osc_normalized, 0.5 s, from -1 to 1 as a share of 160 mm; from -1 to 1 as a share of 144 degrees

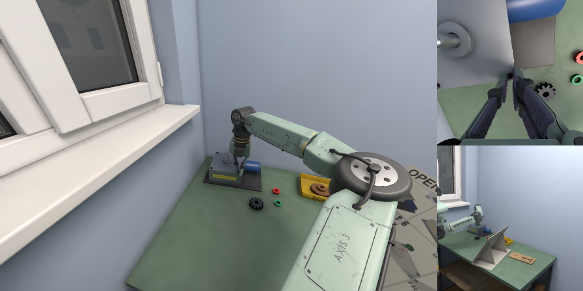R 762 95 101, 0 -1 -100, -6 -100 1, 8. Base. Camera 242 27 536, 82 26 -51, 30 -95 0

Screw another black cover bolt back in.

[0.026, 0.029, -0.001, 0.000, -0.002, -0.445, 0.88, 0.000, 0.000, 0.000]
